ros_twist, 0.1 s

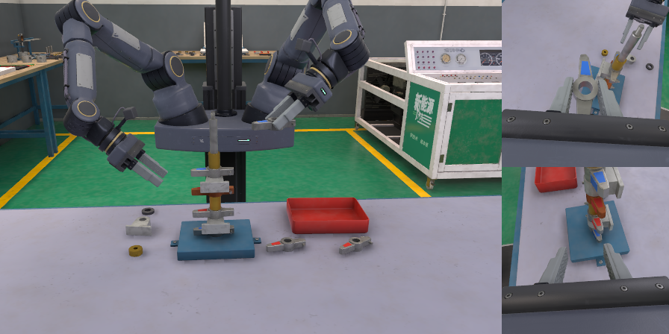R 537 -162 167, 5 76 -65, 100 -7 0, 50. L 623 108 324, 21 -74 -64, -96 -27 0, 33. Base. Camera 1557 -2 548, -94 6 -33, 6 100 0

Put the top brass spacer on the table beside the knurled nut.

right_twist: {linear: {x: 0.076, y: 0.121, z: 0.179}, angular: {x: -0.02, y: 0.01, z: 0.10}}
right_gripper: {position: 0.050}
left_twist: {linear: {x: 0.060, y: 0.061, z: -0.217}, angular: {x: -0.02, y: 0.05, z: 0.32}}
left_gripper: {position: 0.000}
cmd_vel: {linear: {x: 0.000, y: 0.000}, angular: {z: 0.00}}
